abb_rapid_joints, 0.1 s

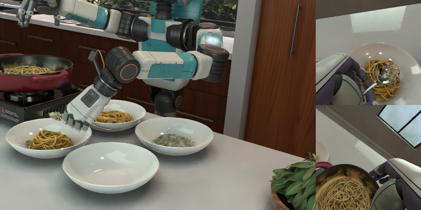R joints 114 36 -72 97 73 -103 65, 560 -130 306, 0 0 -100, 99 -17 0, 93, tips 15 -10 122, 21 103 119, 4 105 123, -13 105 119, -28 101 98. L joints 90 36 -78 58 100 -64 30, 700 165 81, -26 -53 -81, -96 6 27, 0, tips 18 -32 104, 20 -49 108, 5 -30 90, -9 -33 101, -18 -32 71. Torso joints 352. Camera 1412 922 490, -78 -53 -32, -58 81 5
T_ROB_R: MoveAbsJ [113.6,36.4,-72.1,97.3,73.3,-103.4,64.6], vmax, fine, tool0;
T_ROB_R: g_MoveTo 93.1;
T_ROB_R: Set_thumb [14.8,-9.7,122.0];
T_ROB_R: Set_index [21.3,103.4,119.1];
T_ROB_R: Set_middle [3.9,105.1,122.9];
T_ROB_R: Set_ring [-12.5,105.4,119.5];
T_ROB_R: Set_little [-28.4,101.5,98.4];
T_ROB_L: MoveAbsJ [90.1,35.7,-77.7,57.9,100.5,-64.5,30.0], vmax, fine, tool0;
T_ROB_L: g_MoveTo 0.0;
T_ROB_L: Set_thumb [18.0,-32.0,104.4];
T_ROB_L: Set_index [20.4,-49.4,107.5];
T_ROB_L: Set_middle [5.4,-29.7,90.3];
T_ROB_L: Set_ring [-8.9,-33.3,100.8];
T_ROB_L: Set_little [-18.2,-32.0,71.0];
Set_torso [352.5];

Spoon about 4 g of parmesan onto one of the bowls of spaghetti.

T_ROB_R: MoveAbsJ [113.6,36.5,-72.0,97.4,73.3,-103.4,64.7], vmax, fine, tool0;
T_ROB_L: MoveAbsJ [90.3,35.7,-78.0,58.3,99.8,-64.4,30.0], vmax, fine, tool0;
T_ROB_L: Set_thumb [17.4,-32.8,103.7];
T_ROB_L: Set_index [21.0,-45.6,105.8];
T_ROB_L: Set_middle [4.8,-34.4,97.7];
T_ROB_L: Set_ring [-7.9,-29.1,95.4];
T_ROB_L: Set_little [-18.2,-32.1,71.1];
